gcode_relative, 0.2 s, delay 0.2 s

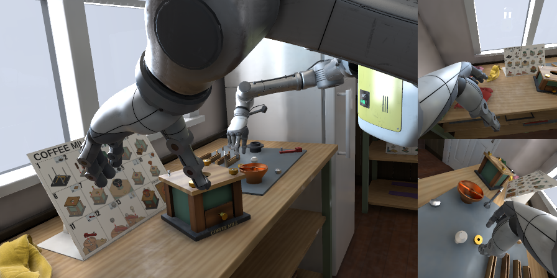R 395 -595 72, 0 1 -100, 50 86 1, 30, tips 13 19 134, 16 83 136, 7 47 80, -11 44 71. L 583 417 343, -9 -50 -86, -94 33 -10, 104, tips 9 10 133, 25 -112 135, 6 -113 135, -11 -113 131. Base. Camera 514 845 473, 0 -97 -23, -100 2 -8

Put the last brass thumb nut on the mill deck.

T1 G91 G1 X0.1 Y0.3 Z0.1 A0.0 B0.0 C0.0 S29.6
T2 G91 G1 X-0.4 Y0.3 Z0.1
